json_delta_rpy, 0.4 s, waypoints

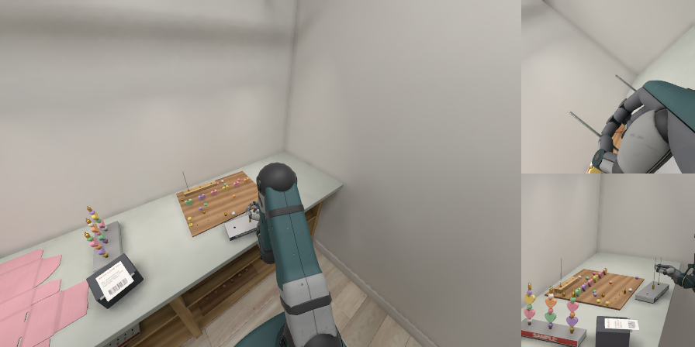R 568 -68 134, 89 43 13, 44 -90 0, 0, tips 18 38 106, 20 51 108, 7 44 64. Base. Camera 20 135 717, 74 -35 -57, -43 -90 0

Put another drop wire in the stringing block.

{"arm": {"position": {"x": -5.2, "y": 3.5, "z": -6.4}, "thumb": {"thumb_x": 0.1, "thumb_y": 3.0, "thumb_z": -1.6}, "index": {"index_x": 0.7, "index_y": -3.5, "index_z": -2.5}, "middle": {"middle_x": 0.0, "middle_y": 0.0, "middle_z": -0.1}}}
